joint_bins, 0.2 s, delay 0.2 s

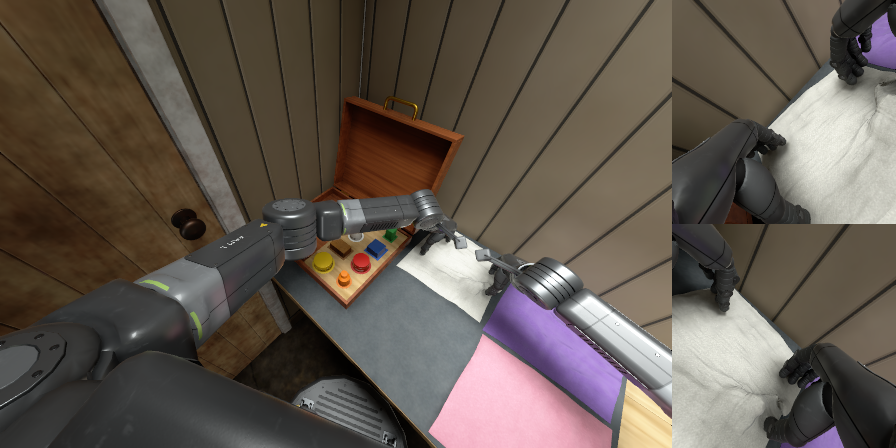R joints 38 52 -55 108 25 -71 70, 487 -277 850, 3 4 -100, 96 -28 2, 52, tips 15 14 124, 21 80 125, 4 80 125, -12 82 122, -27 83 109. L joints 68 -2 -84 54 54 -46 22, 568 -128 850, 1 -1 -100, -76 65 -1, 86, tips 15 3 125, 21 -97 127, 4 -99 125, -13 -99 121, -27 -97 106. Torso joints 340. Base. Head 18 48. Camera 74 22 1429, 62 21 -75, 31 -95 -1

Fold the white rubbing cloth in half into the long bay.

125 130 130 130 126 132 132 118 128 127 128 128 127 128 128 128 128 128 128 128 128 128 128 128 128 127 130 121 125 139 228 128 128 128 128 128 128 128 128 128 128 128 128 128 128 128 128 128 128 128 128 128
